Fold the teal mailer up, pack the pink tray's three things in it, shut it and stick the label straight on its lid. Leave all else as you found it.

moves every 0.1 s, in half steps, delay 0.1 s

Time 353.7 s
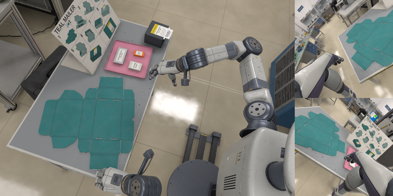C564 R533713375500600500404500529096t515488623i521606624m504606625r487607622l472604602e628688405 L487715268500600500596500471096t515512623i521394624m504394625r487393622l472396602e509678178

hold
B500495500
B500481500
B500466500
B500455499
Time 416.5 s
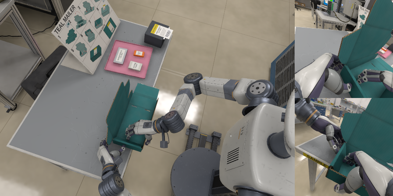C564 R507747313484595474404491525075t515502624i521590626m503593625r488593621l472594607e578736385 L483741308543561566586493450053t514488624i521420626m504420625r488419622l472417609e538740209

R499504472512500482500i500499500 L501500506t502498500
R498504470512498486500i502499500 L501502508t503497500i499501499
R497500473i503500500 L502502510t505495500i500499500
R496498476i503500500 L501502513t507494500
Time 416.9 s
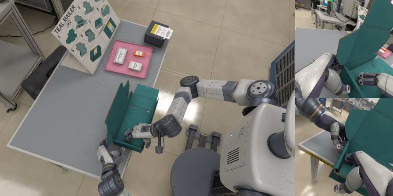C564 R507747309492598481404497526076t515502624i518592625m504593625r488593621l472594607e571734379 L483740308544562565586493449056t510491624i521421625m504420625r488419622l472417609e538740209

R497496482i504499500e488492492 L503502512t508493500
Lt509491500
Ri504499501m501499501
Ri505499501 Lt508491501
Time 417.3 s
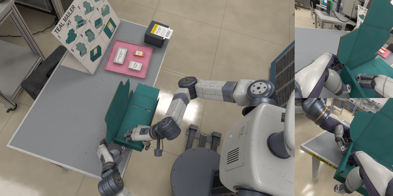C564 R507747307493598481403498526076t515502624i518592625m504593625r488593621l472594607e570733378 L483741309544562565586493449055t513489624i521420626m504420625r488419622l472417609e538740210

hold
Ri506499500 Lt509491500
Lt509490500
R507500495496496502500i506499500 L497500497
R514502498488494503500i506499501 L490500481500494500500
R520504500482492503500i506498501 L487500464500492500500t508490499
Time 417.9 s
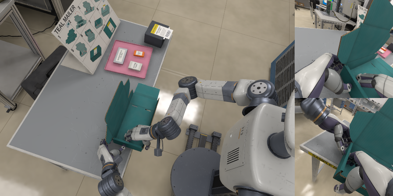C564 R507747307492598479403498526076t515502624i520593625m505593625r488593621l472594607e571734380 L483741308544562565586493449053t515487625i521420626m504420625r488419622l472417609e538740209

R522506506480494504500m499498500 L489500455
R518506506484496504500m498499500 L509498455498498505500t498502500
R512506503490498502500i502499500 L533496460495500513500t494506501
Ri499500500r498497501 L556492468491500519500t494507501
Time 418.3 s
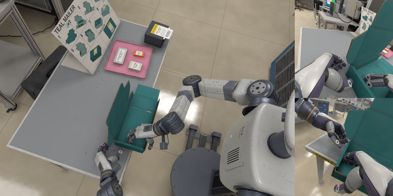C564 R510747308490594468403497523075t515502624i525591626m504593625r489596621l472594607e578737384 L483740300541563566587495452046t520481624i521420626m504420625r488419622l472417609e542739201

Ri498500499r498496501 L564488473490500522500t496505500
Ri497501499r498495501 L559476481487500525500
Ri497501500m500499500r498494501 L547464498482500525500
Ri497501500r498493501 L533456512482498523500
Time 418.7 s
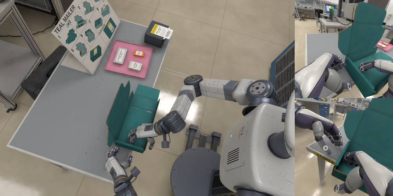C564 R511747308489594467403497522075t515501624i523592625m503592625r488597621l472594607e578737384 L494737294529574561588505452052t515487625i521420626m504420625r488419622l472417609e546737193

Rr498492501 L524460520484498520500
Rm501500500r498492501 L521474528490500513500
Rm501501500r498491501 L517492536
L511502532
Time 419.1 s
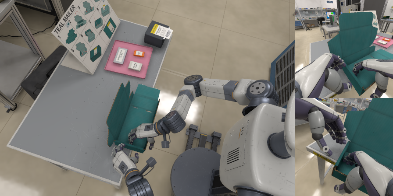C564 R511746308489594467403496522075t515501624i521592625m504592625r488595621l472594607e578737384 L499731299519582553587511452052t515487625i521420626m504420625r488419622l472417609e542736197

Rr499491501 L503504518
hold
hold
Rr499492501 L500500500
Rr499492501
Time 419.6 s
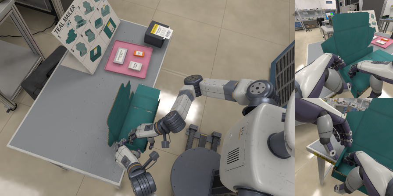C564 R511746308489594467403496522076t515501624i521592625m504592625r488593622l472594607e578737384 L500731302519582553587511452052t515487625i521420626m504420625r488419622l472417609e541737199

hold
Rr499492501 L500500500
L502498499
Rr499492501
L500500500
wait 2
L509508496500498500500
L516516491500496500500
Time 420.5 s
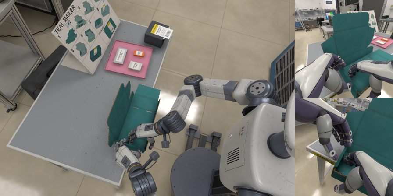C564 R511746308489594467403496522076t515501624i521592625m504592625r488593622l472594607e578737384 L500731302519582553587511452053t515487625i521420626m504419625r488419622l472417609e542737198

L516522491
L509526496
Rr499492500 Lm500502500
Rr499493500 L503520503m499503501
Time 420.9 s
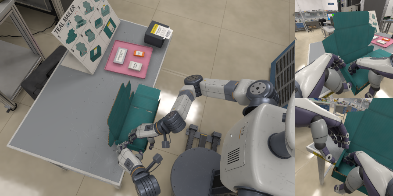C564 R511746308489594467403496522076t515501624i521592625m504592625r487592622l472594607e578737384 L502733300517582555588513454053t515487625i521420626m505418624r488419622l472417609e545739196

L503518503
hold
Rr499495500
L503520503m498504502
L503528503
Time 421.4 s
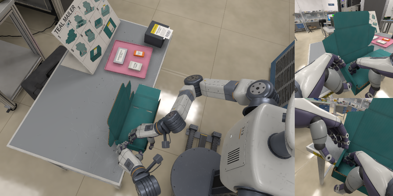C564 R511746308489594467403496522076t515501624i521592625m504592625r487591621l472594607e578737384 L502733300516582555588513454053t515487625i521420626m505418624r488419622l472417609e545739196

R503508501r499496501 L503536503
R508506499498498496500 L502536504
R513504499 L501538502m501499501
R513504499500498496500 L501540502i497504500m501497501
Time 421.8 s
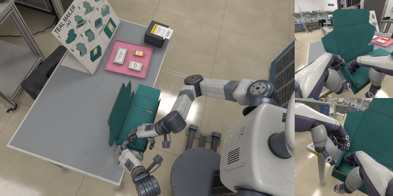C564 R512746307489594467402496521076t515501624i521592625m504592625r487592622l472594607e578738385 L503737300516582555588514454052t515487625i525416626m502424625r488419622l472417609e547740195

R508504499r500496500 L500538500i495506500
R504504498499498498500r500497500 Li494508500m501494502
Li492510500m501493502
R498504501499500498500r500499500 Li491511499m502492502
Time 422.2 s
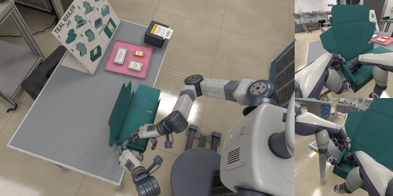C564 R514746307490594467402497520076t515501624i521592625m504592625r487590622l472594607e579738385 L503739300516582555587514453053t515487625i527414625m502425624r488419622l472417609e548740195

R496504502 L498524501i491513499m502491502
Rr500500501 Li491514499m502490502
Rr500501501 Li490515499m503489503
Li490516499m503488503
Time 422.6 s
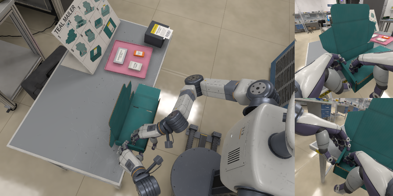C564 R514746307490594467402497520076t515501624i521592625m504592625r487590622l472594607e579738385 L503739300516582555587514453053t515487625i527414625m502424624r487419622l472417609e548740195

Rr500502500 Li490517499m503487503
Rr500503500 Li490519499m504486503
Li490520498m504485503
Rr500504500 L498524501496498491500i489521498m505484503
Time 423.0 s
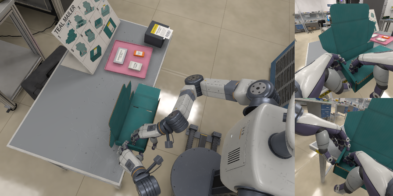C564 R514746307490594467402497520076t515501624i521592625m504592625r487590622l472594607e579738385 L503739300516582555587514453053t515487625i526414625m502424624r487419622l472417609e548740195

Li489522498m505483503
Li490523497m506482503
Rt500498500i500502500m500502500r500506500l500502499 Li490524497m507481503
R500504515501500497500t500492500i500508500m500508500r500513499l500507497 L499522503i489525497m507480503
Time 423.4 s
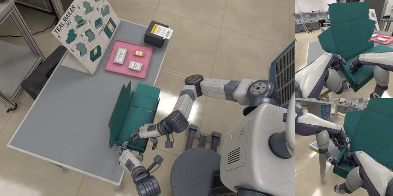C564 R514746307490594467402497520076t515501624i521592625m504593625r488592622l472594607e579738385 L503739300516582554587514453052t515487625i525415625m502424624r487419622l472417609e548740195

R505500537504500498500r499514499 L499520503i489526496m508479503
R510500570513500499500r498511499 L499518503i490526496m508478503
R515504591522500500500e531470563 L500516504i490527496m509477503
R515506598526500500500r499501500 L502514506m509476503
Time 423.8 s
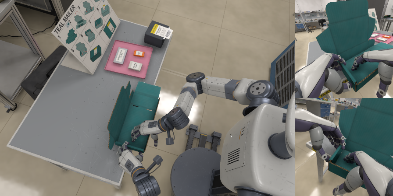C564 R516745316490596473402496520092t515494624i521600625m504600625r488607621l472601604e583735393 L502739300516583554588513454052t515487625i525416625m502425624r487419622l472417609e547740195

R513508588523502499500m499500500r500497500 L500512504i491528495m510475502
R507514562517502499500r500494501 L500510504i491529495m511474502
R503522533510502498500 L500508504i491530495m511473502
R499530513506500498500m498498500r500497501 L501498502i491531494m512472501
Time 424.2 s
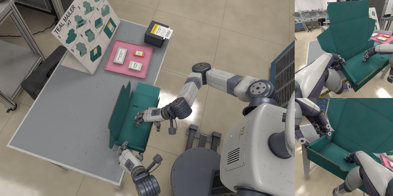C564 R518746331489598486402492520092t515493624i521600625m505602625r487604621l472601604e588731400 L503738300517583553588512453052t515487625i525415625m502424625r487419622l472417609e547740196

R500534504 L499486498m512471501
R500530500m498496501 L499476498503498497500i491532494m513471501
R503528501m497495502 L497466497i491532493m514471500
Rm497494503r500498500 L496466500i492532492m514471500
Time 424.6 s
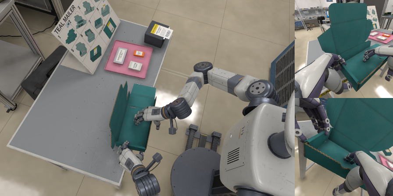C564 R518749333487598489402489519093t515494624i521600625m506604623r487602622l472601604e590732401 L503737300519584551588509453052t515487625i525417626m502422625r487419622l472417609e545739196

Rm497493503 L496478500m515473500
Rm497492503 Lm516477500
Rm496491504
Rm496490504 Li495527492m517477500
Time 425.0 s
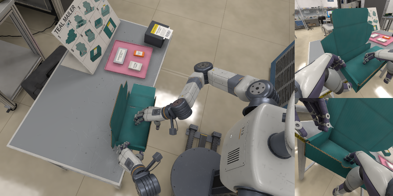C564 R518749333485598489403488519094t515494624i521600625m505604624r487601622l472601604e591732401 L503733300519583552588509454052t515487625i521422626m502418625r488419622l472417609e544738197

L496490495t500495500i496516497m506495502r500505500l500504500
Rm496489504 L492476482504498500500i498507499m503503501
Rm496488503 L485462465507496497500t500495500i499505499m502505500r500505500l500504500
Rm497488503r500501500 L478466453515490489500t500497500i503494501m498506499r500503500l500503500
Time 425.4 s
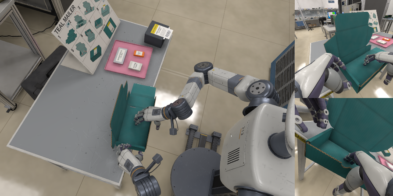C564 R518749332485598489403487519094t515494624i521600625m504604625r487600622l472601604e591732401 L502729296518582555589510455043t515483625i519430625m505419626r488423622l472421609e543736194

Rm498487503 L469470448521484482500m499507499
Rm498486503 L464476452522482480500t500497499i501500500m499501499
L454482468519484483500t500499500i500499500m500503500
Rm498485502 L434494493513488486500m500502500
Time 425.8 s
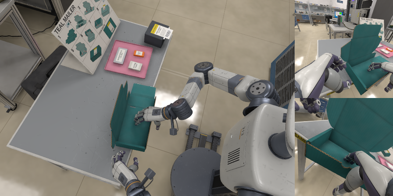C564 R518749332485598489403487519093t515494624i521600625m504604625r487601622l472601604e591732401 L497723288520572566594506465040t515480624i521427625m504424625r488425622l472423609e547734188

Rm498484502 L414504513511490489500t500501500m500502500
L398508526508492492500
Rm498484502 L393508530506492493500
Rm498483502 L400504530
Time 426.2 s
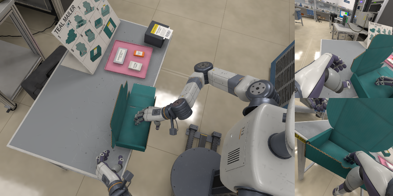C564 R518749333485598489403487519093t515494624i521600625m504603625r487601622l472601604e591732401 L477723291521565573596501472040t515481624i521426625m504426625r488425622l472423609e540735197

L414504532502498499500
L441502536
Rm498482501 L471502540
L497502545
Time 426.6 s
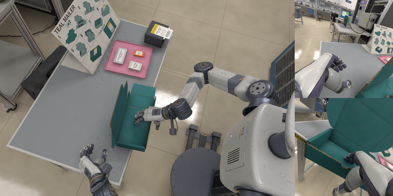C564 R518749333485598489403487519093t515494624i521600625m504603625r487601622l472601604e591732401 L465723298521564574596501473040t515481624i521426625m504426625r488425622l472423609e533733207

L510502544
Rm499482502 L511502530
Rm499481502
hold
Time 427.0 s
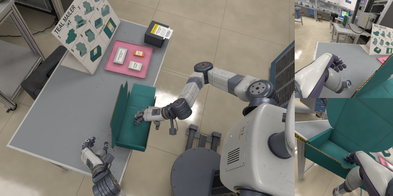C564 R518749333485598489403487519093t515494624i521600625m504602625r487601622l472601604e591732401 L467723303520564574596501473040t515481624i521426625m504426625r488425622l472423609e532734210

hold
Rm498480502
hold
L496502502
L494504502
Rm498479502
hold
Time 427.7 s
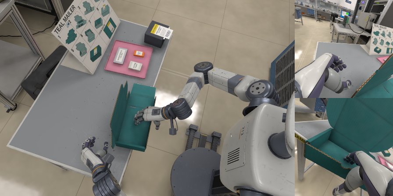C564 R517749333485598489403487519092t515493624i521600625m504602625r487601622l472601604e591732401 L466723303520564574596501473040t515481624i521426625m504426625r488425622l472423609e532734210

hold
Rm498479501 L517500495500494504500
Rm498478501 L537500489502488510500
L553500486505488517500
L559502490505490522500
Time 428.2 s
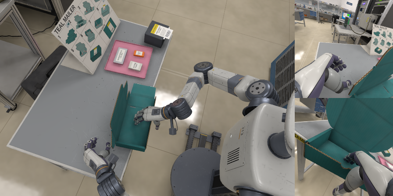C564 R517749333485598489403487519092t515493624i521600625m504601625r487601622l472601604e591732401 L471723302513564575597506478040t515480624i521426625m504426625r488425622l472423609e537738206

L562504502505494522500
L556506515504498514500
Rm498478501 L541506530499500498500
L524504542496500480500t501504501
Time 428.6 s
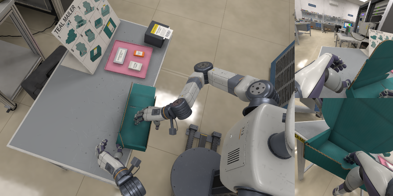C564 R517749333485598490403487519091t515493624i521600625m503599625r487601622l472601604e591732401 L482723302503563578597518482037t514478624i521426625m504426625r488425622l472423609e545743204

Rm499480502 L504502550496500469500
L490502554494500466500t503505501
Rm500482502 L481500553495502467500t504505501
L476500547495502472500t505503501
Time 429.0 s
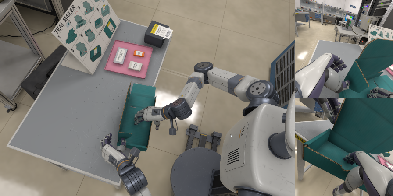C564 R517749333485598490403487519091t515493624i521600625m503599625r487601622l472601604e590732401 L483723310514564575598499482040t511481624i521426625m504426625r488425622l472423609e537741214

L484502533497500482500t506501501
Rm499483502 Lt506499500
L496502506t505497500
Lt504496500
